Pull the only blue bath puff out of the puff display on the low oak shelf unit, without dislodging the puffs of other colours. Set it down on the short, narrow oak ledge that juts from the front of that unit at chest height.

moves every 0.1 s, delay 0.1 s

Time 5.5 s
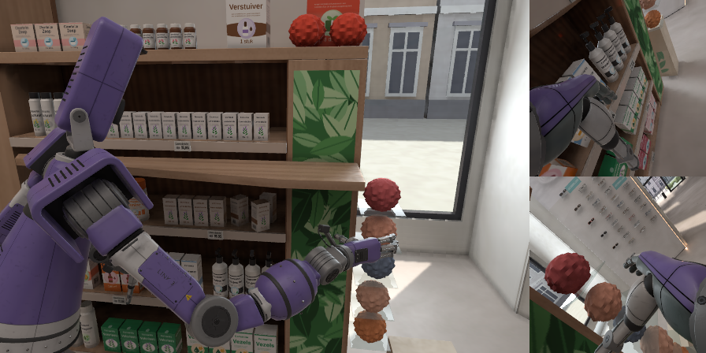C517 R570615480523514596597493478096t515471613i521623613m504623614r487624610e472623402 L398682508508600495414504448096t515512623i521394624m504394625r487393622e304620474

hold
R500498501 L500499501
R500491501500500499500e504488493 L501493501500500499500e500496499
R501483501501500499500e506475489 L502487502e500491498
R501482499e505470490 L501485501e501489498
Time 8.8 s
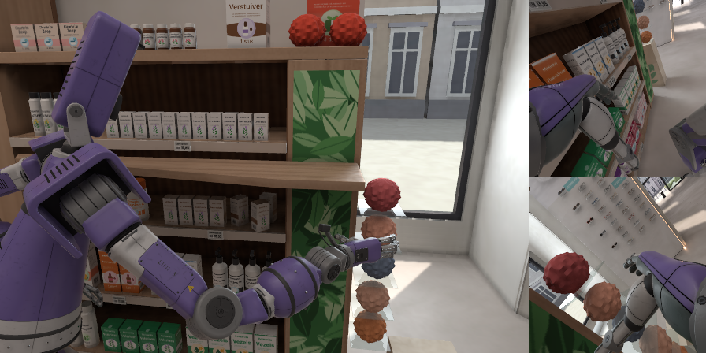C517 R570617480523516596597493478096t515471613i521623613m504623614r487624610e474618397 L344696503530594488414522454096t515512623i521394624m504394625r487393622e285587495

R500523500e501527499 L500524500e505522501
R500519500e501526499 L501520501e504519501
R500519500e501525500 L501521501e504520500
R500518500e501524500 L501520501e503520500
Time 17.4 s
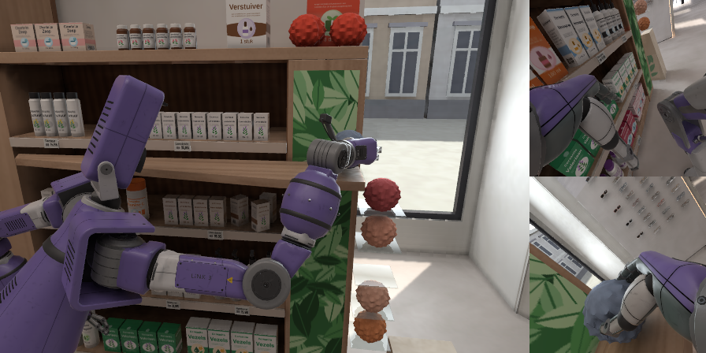C517 R558550483499517599600499502068t515501624i521584625m504585625r487580622e500605406 L345724503531594489414523454096t515512623i521394624m504394625r487393622e289615495

R467503521497488500500
R480507513498491501500
R492515505499495501500
R499514500
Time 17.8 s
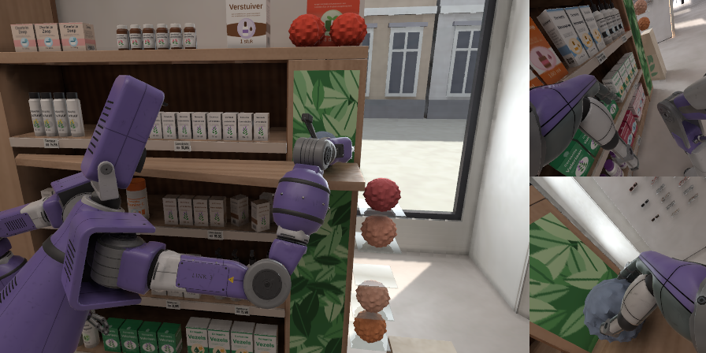C517 R541553493481521596598500519068t515501624i521584625m504585625r487580622e500606408 L345724503531594489414523454096t515512623i521394624m504394625r487393622e289615495

hold
R500501500
hold
hold
R500499500t499496500i500507499m500507499r500507500
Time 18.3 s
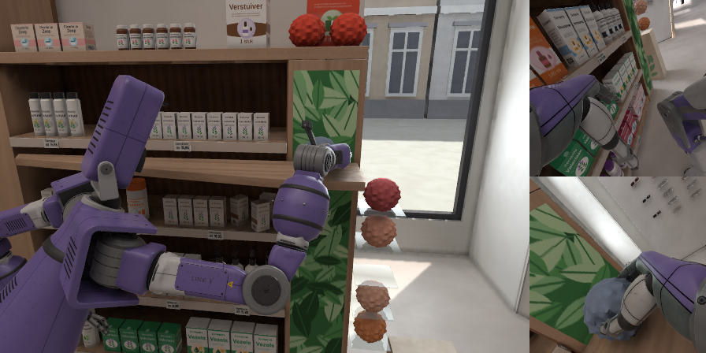C517 R541556493479522595598500521068t516501624i521584625m504585625r487580622e500608407 L345724503531594489414523454096t515512623i521394624m504394625r487393622e289615495

R500498500t499481497i500524495m500523496r500523498
Rt500472490i500536488m500535490r500543488
Rt501474488m500533487r500534489
Rt500484489i500520489r500521491
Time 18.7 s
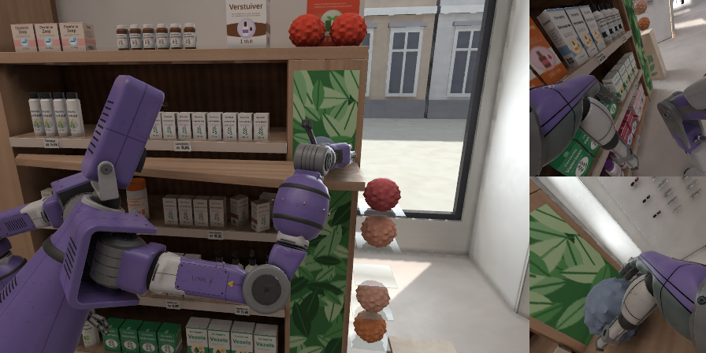C517 R541556493479522595598500521096t515479619i521613618m504613619r487612616e500608407 L345724503531594489414523454096t515512623i521394624m504394625r487393622e289615495

R500500499m500509495r500509494
R502498491i500505497
R505496480t500499499
R508493469
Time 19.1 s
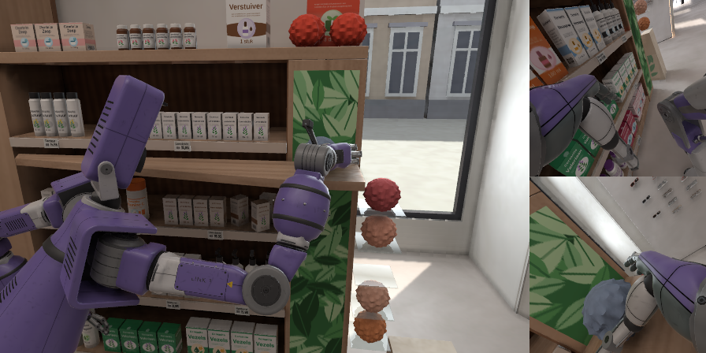C517 R542555491480522595598500521096t515468610i521626610m504627612r487626608e500608406 L345724504531594489414523454096t515512623i521394624m504394625r487393622e289615495

R509490464e498495484
R510486462e499491487
R512484460e499488487
R513483459
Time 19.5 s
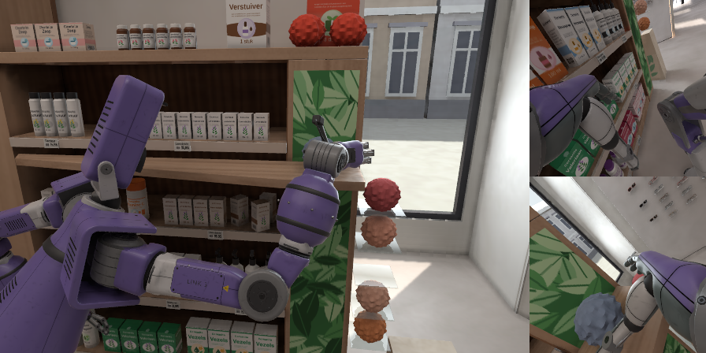C517 R545552478480522595598500521096t515467610i521626610m504627612r487627608e499606400 L345724503532594489414523454096t515512623i521394624m504394625r487393622e289615495

R513483461
R508488474
R503495488
hold
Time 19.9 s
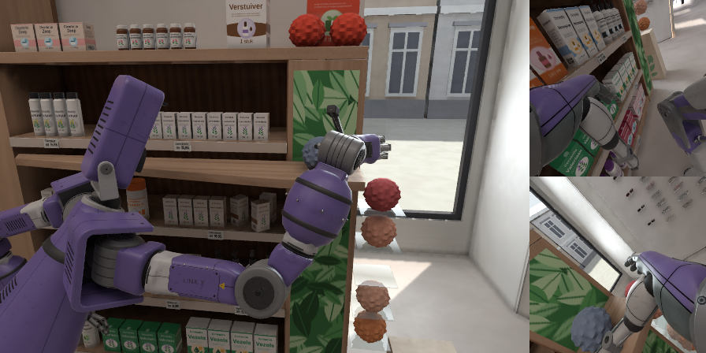C517 R550545462479521595598500521096t515467610i521626610m504627612r487627608e499600395 L345724503532594489414523454096t515512623i521394624m504394625r487393622e289615495

hold
hold
hold
hold
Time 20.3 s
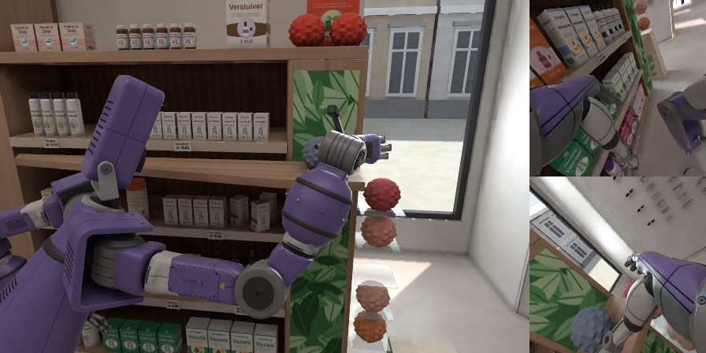C517 R550545462479522595598500521096t515467610i521626610m504627612r487627608e499600395 L345724503531594489414523454096t515512623i521394624m504394625r487393622e289615495

hold
hold
hold
hold
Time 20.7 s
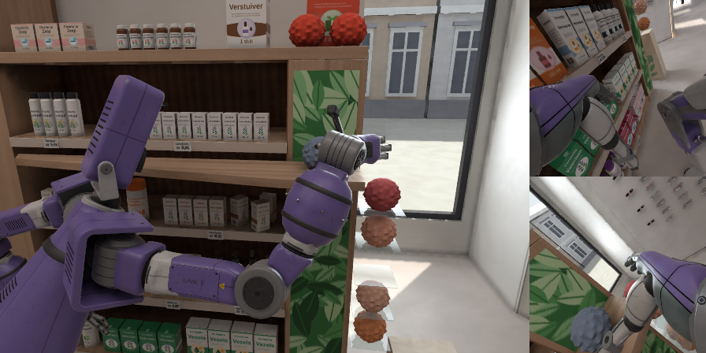C517 R550545462479522595598500521096t515467610i521626610m504627612r487627608e499600395 L345724503531594489414523454096t515512623i521394624m504394625r487393622e289615495

done
